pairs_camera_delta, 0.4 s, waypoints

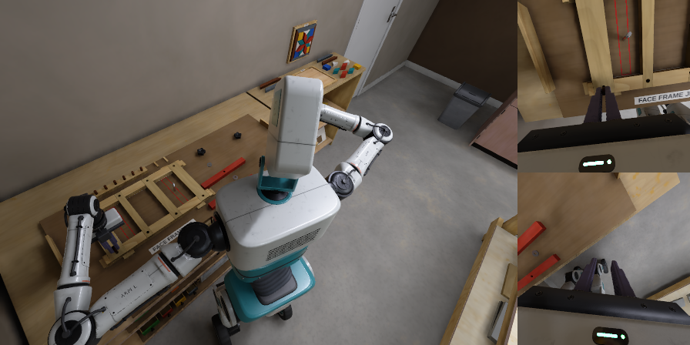R 157 -85 1186, -11 64 76, 99 5 10, 35. L -503 258 902, -11 64 76, 71 -48 51, 9. Base. Camera 984, 11 -64 -76

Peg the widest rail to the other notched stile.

R: position x=+0 y=+0 z=+0 | L: position x=-1 y=+2 z=+2 grip=-9 | base forward=+0 left=+0 turn_left=+0.0
